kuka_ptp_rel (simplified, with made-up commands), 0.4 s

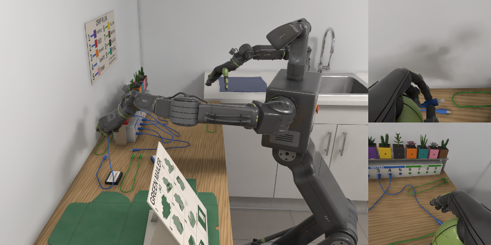R joints -2 99 14 127 -97 55 -111, 430 -299 199, 11 41 -90, 96 -27 0, 96, tips 15 -12 123, 21 106 124, 4 106 125, -13 107 122, -28 104 102. L joints 103 38 -112 71 67 -51 98, 701 273 128, 29 -31 -90, -73 -68 0, 1, tips 18 -34 106, 20 -56 108, 7 -44 64, -9 -41 57, -21 -41 52. Torso joints 433. Base. Camera -116 1327 764, 37 -83 -41, -91 -41 -1

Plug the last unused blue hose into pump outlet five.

R: PTP_REL {A1 -0.01, A2 -0.08, A3 -0.05, A4 0.03, A5 -0.11, A6 -0.01, A7 0.01}
L: PTP_REL {A1 8.65, A2 -0.63, A3 3.28, A4 0.19, A5 7.45, A6 -8.28, A7 -7.34}
L: GRIP(0.0)
L: SET_index({index_x -0.4, index_y 0.4, index_z -1.0})
L: SET_middle({middle_x 0.0, middle_y -1.0, middle_z -1.5})
L: SET_ring({ring_x -0.6, ring_y -2.4, ring_z -1.5})
